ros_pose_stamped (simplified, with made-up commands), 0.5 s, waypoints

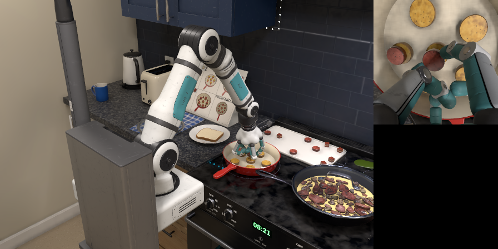R 607 37 51, 26 7 -96, -93 -25 -27, 39, tips 0 28 100, 22 -7 147, 16 22 108, -16 22 108, -22 -6 147. Base. Camera -538 -758 872, 62 64 -44, 71 -70 -2
pose: {position: {x: 0.6074, y: 0.0374, z: 0.0509}, orientation: {x: -0.786, y: 0.602, z: -0.084, w: 0.110}}
gripper: {position: 0.0391}
thumb: {thumb_x: 0.0000, thumb_y: 0.0281, thumb_z: 0.1003}
index: {index_x: 0.0219, index_y: -0.0067, index_z: 0.1468}
middle: {middle_x: 0.0161, middle_y: 0.0220, middle_z: 0.1081}
ring: {ring_x: -0.0160, ring_y: 0.0220, ring_z: 0.1081}
little: {little_x: -0.0215, little_y: -0.0056, little_z: 0.1468}
base: {forward: 0.0000, left: 0.0000, turn_left: 0.000}

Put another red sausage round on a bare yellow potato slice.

pose: {position: {x: 0.6070, y: 0.0371, z: 0.0337}, orientation: {x: -0.784, y: 0.605, z: -0.085, w: 0.109}}
gripper: {position: 0.0393}
index: {index_x: 0.0148, index_y: -0.0061, index_z: 0.1440}
middle: {middle_x: 0.0160, middle_y: 0.0212, middle_z: 0.1090}
ring: {ring_x: -0.0154, ring_y: 0.0222, ring_z: 0.1087}
little: {little_x: -0.0129, little_y: -0.0049, little_z: 0.1433}
